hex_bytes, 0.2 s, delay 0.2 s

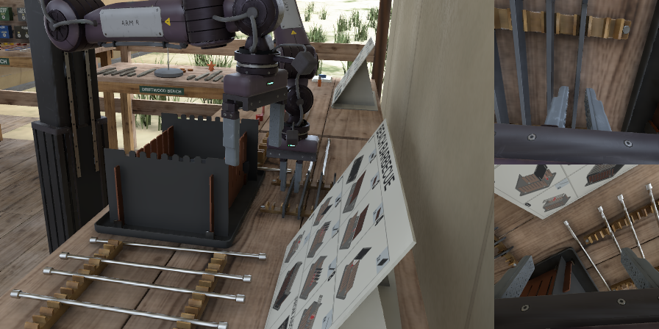R 17 236 727, 0 100 0, -58 0 -81, 110. L 108 425 1023, -1 100 0, -98 -1 22, 20. Base. Camera 457, 1 34 94, 100 -2 0

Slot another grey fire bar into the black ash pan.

8008008008008008000007FD7FC7FA800800800FF8800800800
